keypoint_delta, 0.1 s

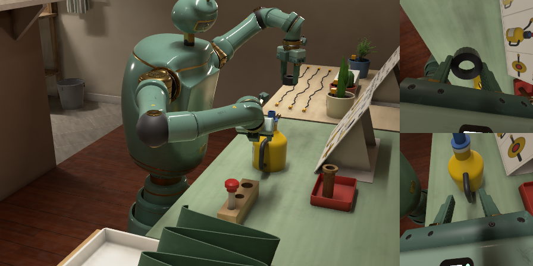R 190 577 1445, 26 64 72, 95 -2 -32, 50. L 345 489 1827, 0 100 2, 56 1 -83, 54. Base. Camera 743, 0 36 93, 100 1 0

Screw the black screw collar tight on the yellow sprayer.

R494525491510482513508484507 L500500500494500510507500491 B500500500
